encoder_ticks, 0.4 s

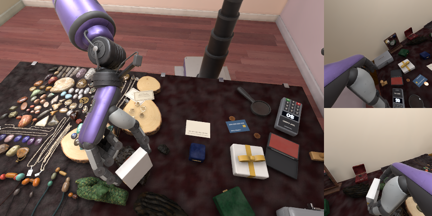R joints 84 66 -99 100 28 -36 127, 922 -502 103, 46 51 -73, 75 -66 1, 63, tips 26 21 217, 26 142 219, 11 79 110, -17 75 98, -39 73 89. L joints 89 30 -71 115 55 -100 76, 728 110 300, 0 0 -100, -100 0 0, 168, tips 26 19 216, 37 -182 218, 7 -183 219, -22 -184 213, -49 -181 180. Torso joints 419. Camera 1070 -405 618, -57 0 -82, -1 100 0
3004,2800,917,3191,2371,1642,3492,63,26,21,217,26,142,219,11,79,110,-17,75,98,-39,73,89,3065,2388,1235,3359,2679,909,2915,168,26,19,216,37,-182,218,7,-183,219,-22,-184,213,-49,-181,180,419

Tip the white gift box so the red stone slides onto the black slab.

3005,2799,917,3189,2372,1642,3490,48,27,33,216,27,131,219,12,78,110,-17,75,98,-37,72,89,3065,2388,1235,3359,2679,909,2914,168,26,18,216,37,-182,218,7,-183,219,-22,-184,213,-49,-181,180,419
